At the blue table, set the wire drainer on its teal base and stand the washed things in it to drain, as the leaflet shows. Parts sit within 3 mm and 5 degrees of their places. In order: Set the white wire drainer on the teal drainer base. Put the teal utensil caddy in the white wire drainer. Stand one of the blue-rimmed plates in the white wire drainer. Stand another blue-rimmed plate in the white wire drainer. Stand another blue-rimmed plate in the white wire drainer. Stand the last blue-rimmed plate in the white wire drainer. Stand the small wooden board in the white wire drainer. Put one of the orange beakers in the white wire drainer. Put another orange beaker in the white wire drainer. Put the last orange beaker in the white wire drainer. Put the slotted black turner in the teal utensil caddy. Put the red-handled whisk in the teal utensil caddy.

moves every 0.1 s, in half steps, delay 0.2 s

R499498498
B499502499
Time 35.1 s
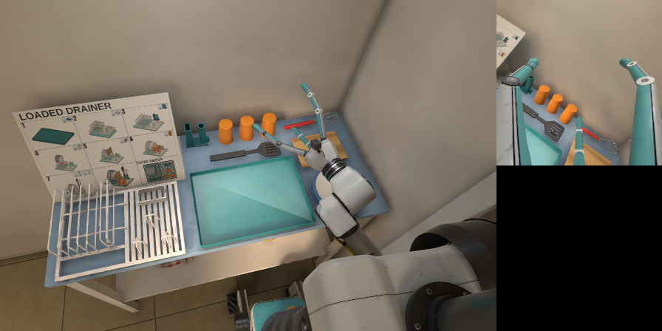C558 R534663391450507586586502550175t500404700i583548700m417548700e618693261

B498509498
B496518496
B494527494
B491535492
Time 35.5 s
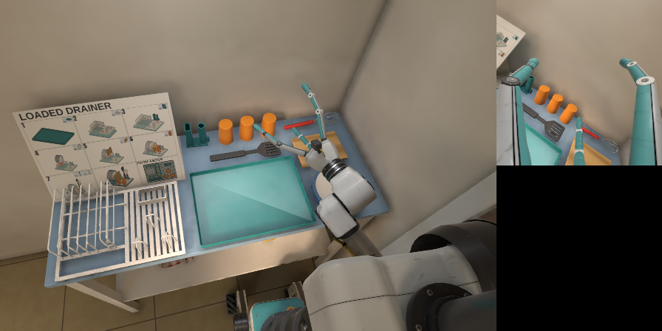C558 R533663390450507586587503550175t500404700i583548700m417548700e615693260

R488498495 B490543490
B488549489
B487555487
B486559486
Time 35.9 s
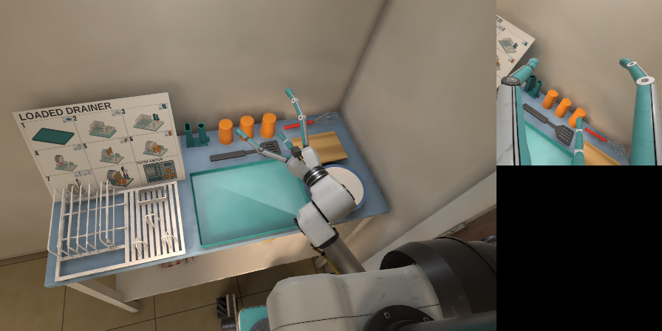C558 R519663384452507588588502547175t500404700i583548700m417548700e597693251

B485563485
B484567484
B484569484
B484569484
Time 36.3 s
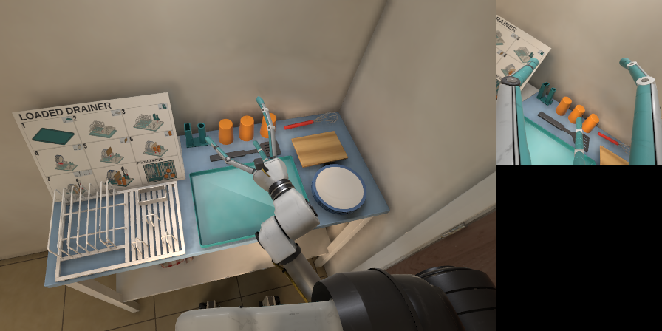C558 R499663375456507590590502543175t500404700i583548700m417548700e571693239

B484568484
B484566484
B485563485
B486559486
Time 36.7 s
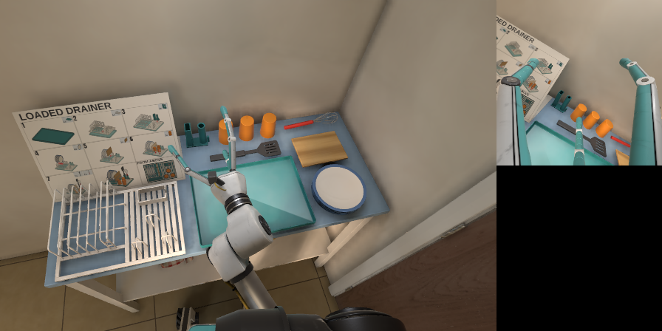C558 R476663366461507592592502539175t500404700i583548700m417548700e543693227

B487554487
B488548489
B490541491
B492534492
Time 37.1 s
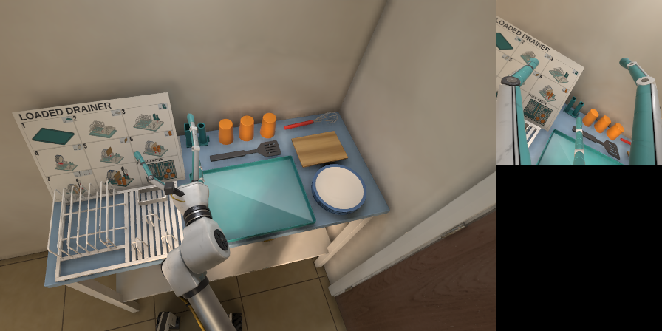C558 R457663360465507593593502535175t500404700i583548700m417548700e520693218

B494525494
B496516496
B498507498
hold
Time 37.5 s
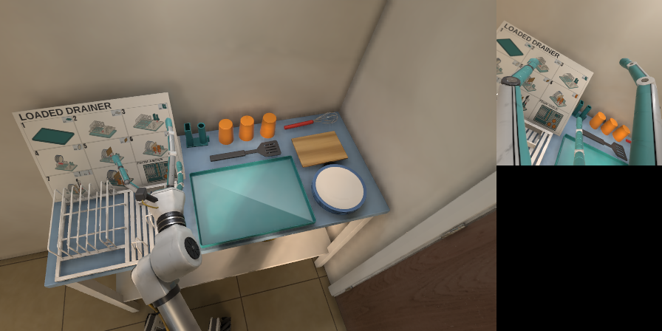C558 R448663357466507594594502534175t500404700i583548700m417548700e508693214

hold
hold
hold
hold
